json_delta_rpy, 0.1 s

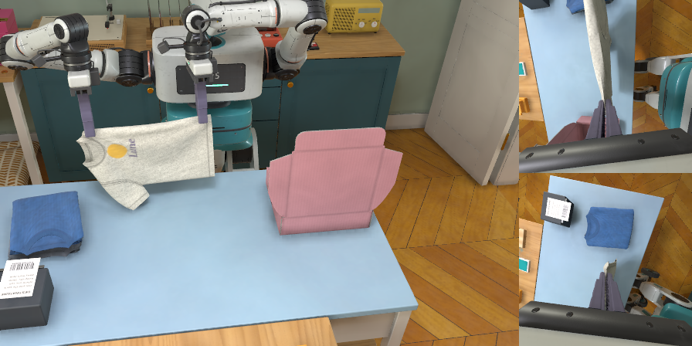R 375 -330 1026, 17 2 -99, -98 -12 -17, 4. L 341 -42 1027, 17 3 -98, -98 -11 -17, 4. Base. Camera 1535 -118 1788, -77 15 -62, 16 99 4

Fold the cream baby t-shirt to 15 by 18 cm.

{"right": {"position": {"x": 7.3, "y": 1.8, "z": -6.0}, "rotation": {"roll": 0.1, "pitch": -0.1, "yaw": 0.4}}, "left": {"position": {"x": 3.8, "y": 0.7, "z": -6.4}, "rotation": {"roll": 0.0, "pitch": 0.1, "yaw": 0.6}, "grip": 0.00}}
